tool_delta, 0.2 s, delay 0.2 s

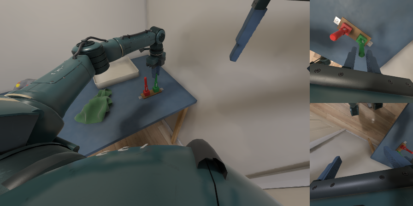R 202 94 176, 0 100 0, -94 0 34, 110. L 6 394 551, -1 100 0, 62 1 78, 26. Base. Head 20 50. Camera 534, 0 77 64, 100 0 0

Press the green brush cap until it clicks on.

R500500500 L499501477500500500500 E499500
